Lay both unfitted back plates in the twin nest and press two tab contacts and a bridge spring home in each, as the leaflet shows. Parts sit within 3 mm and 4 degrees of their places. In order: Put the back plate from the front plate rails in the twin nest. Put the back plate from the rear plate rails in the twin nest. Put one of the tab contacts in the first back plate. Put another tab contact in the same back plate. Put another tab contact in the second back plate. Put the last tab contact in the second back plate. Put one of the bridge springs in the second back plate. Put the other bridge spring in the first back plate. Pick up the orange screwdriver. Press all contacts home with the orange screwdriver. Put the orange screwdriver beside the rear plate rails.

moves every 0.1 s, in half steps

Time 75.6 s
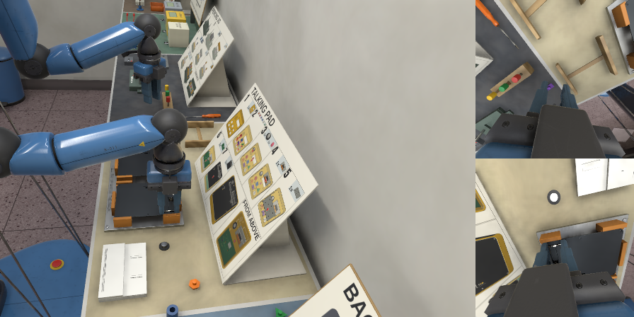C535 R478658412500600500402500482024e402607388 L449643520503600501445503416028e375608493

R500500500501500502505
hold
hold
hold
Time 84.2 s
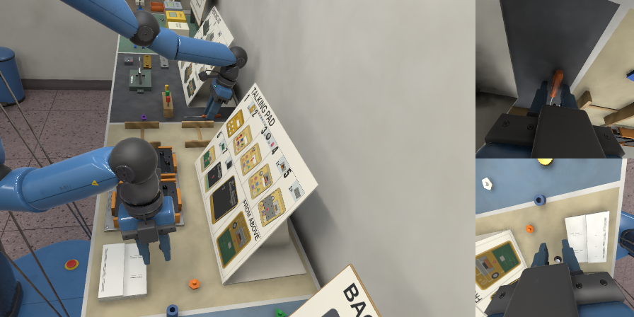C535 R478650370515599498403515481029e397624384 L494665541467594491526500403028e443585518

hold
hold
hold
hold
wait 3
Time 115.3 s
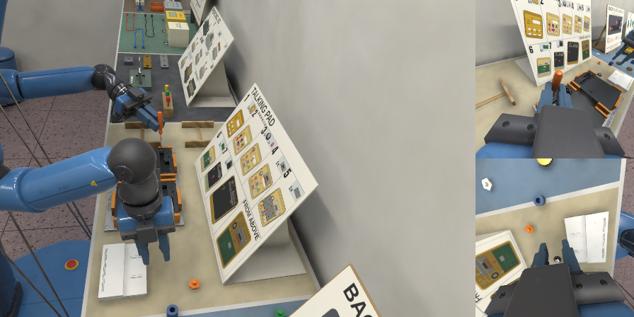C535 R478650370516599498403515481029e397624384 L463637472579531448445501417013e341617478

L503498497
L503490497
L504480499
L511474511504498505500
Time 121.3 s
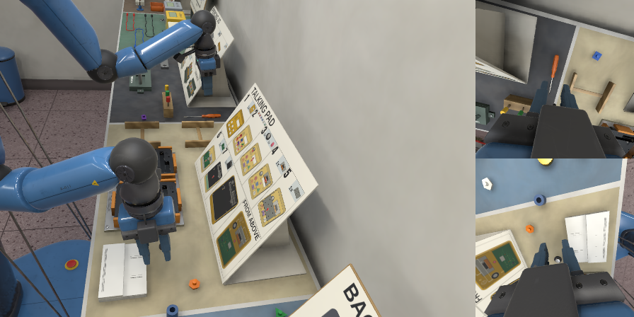C535 R478650370515599497403515481029e398624384 L492638538513599510526507404028e416612505

hold
L500500500
hold
hold
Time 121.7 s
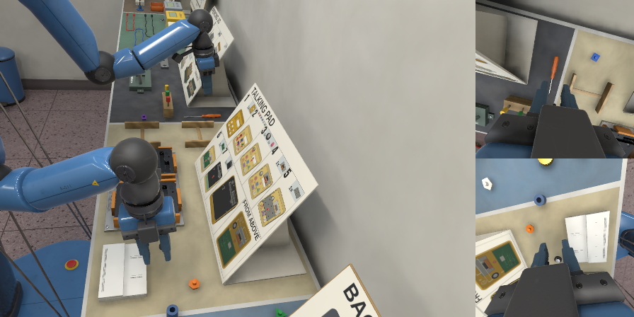C535 R478650370515599497403515481029e397624384 L492638538514598511527507404028e415613505

hold
hold
hold
hold
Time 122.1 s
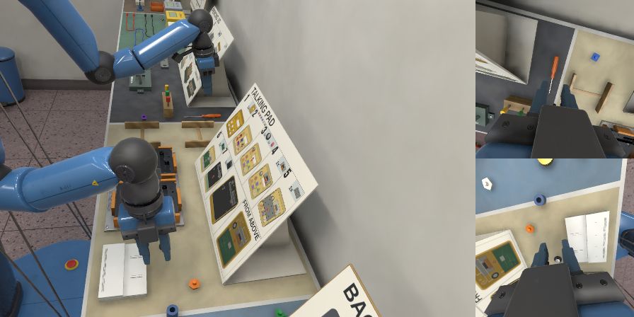C535 R478650370515599497403515481029e397624384 L492638538514598511527507404028e415613505

hold
hold
hold
hold
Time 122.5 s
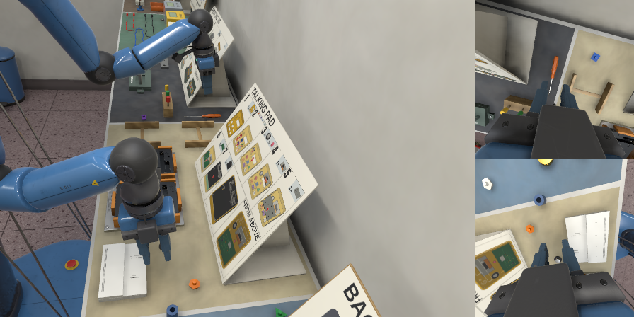C535 R478650370515599497403515481029e397624384 L492638538514598511527507404028e415613505

done
